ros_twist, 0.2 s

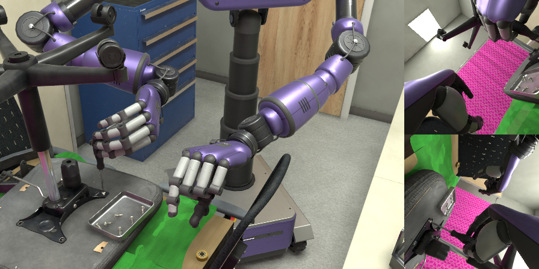R 536 -650 910, 25 -95 -21, 97 24 6, 26, tips 26 55 218, 37 107 219, 7 108 219, -21 102 213, -48 106 191. L 812 -474 846, 55 -51 -66, -27 64 -72, 45, tips 27 -33 218, 27 -132 220, 11 -76 130, -17 -70 116, -37 -68 104. Camera 1647 -705 1605, -81 26 -52, 29 96 2

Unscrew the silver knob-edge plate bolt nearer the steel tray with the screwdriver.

right_twist: {linear: {x: -0.003, y: -0.009, z: -0.002}, angular: {x: 0.01, y: 0.01, z: 0.74}}
right_gripper: {position: 0.011}
right_thumb: {thumb_x: 0.000, thumb_y: 0.000, thumb_z: 0.000}
right_index: {index_x: 0.000, index_y: 0.000, index_z: 0.000}
right_middle: {middle_x: 0.000, middle_y: 0.000, middle_z: 0.000}
right_ring: {ring_x: 0.000, ring_y: 0.000, ring_z: 0.000}
right_little: {little_x: 0.000, little_y: 0.000, little_z: 0.000}
left_twist: {linear: {x: 0.000, y: 0.000, z: 0.000}, angular: {x: 0.00, y: 0.00, z: 0.00}}
left_gripper: {position: 0.045}
left_thumb: {thumb_x: 0.000, thumb_y: 0.000, thumb_z: 0.000}
left_index: {index_x: 0.000, index_y: 0.000, index_z: 0.000}
left_middle: {middle_x: 0.000, middle_y: 0.000, middle_z: 0.000}
left_ring: {ring_x: 0.000, ring_y: 0.000, ring_z: 0.000}
left_little: {little_x: 0.000, little_y: 0.000, little_z: 0.000}
